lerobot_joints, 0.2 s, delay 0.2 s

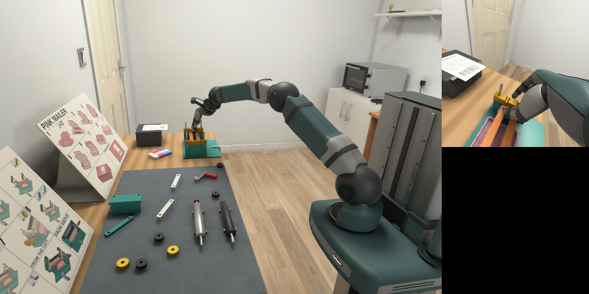R joints 62 51 55 30 38, 452 -683 76, 42 -1 -91, -3 -100 0, 14, tips 16 26 124, 15 67 125, 7 44 66. Torso joints 470. Base. Camera 541 597 527, -16 -91 -39, -99 17 1
{"j1.pos": 62.5, "j2.pos": 50.8, "j3.pos": 55.0, "j4.pos": 30.5, "j5.pos": 37.6, "grip.pos": 15, "thumb_x.pos": 15.5, "thumb_y.pos": 26.3, "thumb_z.pos": 124.3, "index_x.pos": 15.0, "index_y.pos": 67.0, "index_z.pos": 125.0, "middle_x.pos": 6.7, "middle_y.pos": 43.8, "middle_z.pos": 65.6, "t1.pos": 469.9, "forward.pos": 0.0, "left.pos": 0.0, "turn_left.pos": 0.0}

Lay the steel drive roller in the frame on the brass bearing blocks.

{"j1.pos": 62.5, "j2.pos": 50.1, "j3.pos": 53.1, "j4.pos": 33.0, "j5.pos": 37.6, "grip.pos": 15, "thumb_x.pos": 15.4, "thumb_y.pos": 26.4, "thumb_z.pos": 124.6, "index_x.pos": 15.2, "index_y.pos": 67.9, "index_z.pos": 125.0, "middle_x.pos": 5.8, "middle_y.pos": 43.3, "middle_z.pos": 74.3, "t1.pos": 469.9, "forward.pos": 0.0, "left.pos": 0.0, "turn_left.pos": 0.0}
